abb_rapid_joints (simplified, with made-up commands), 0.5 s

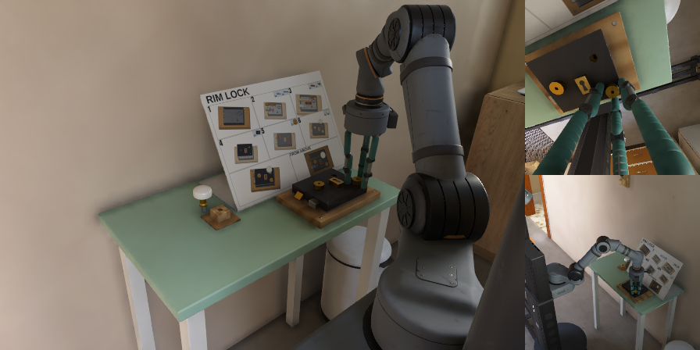R joints 61 -25 33 89 -18 68 103, 464 -374 63, 1 0 -100, 37 -93 0, 35. Torso joints 633. Base. Camera -94 402 558, 68 -56 -47, -63 -78 1
MoveAbsJ [60.9,-24.9,33.2,88.6,-18.4,68.1,103.1], v10, fine, tool0;
g_MoveTo 34.8;
Set_torso [632.8];
Set_base [0.0,0.0,0.0];

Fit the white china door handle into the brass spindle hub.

MoveAbsJ [59.7,-25.2,28.0,85.6,-20.6,77.4,92.3], v150, fine, tool0;
g_MoveTo 65.8;
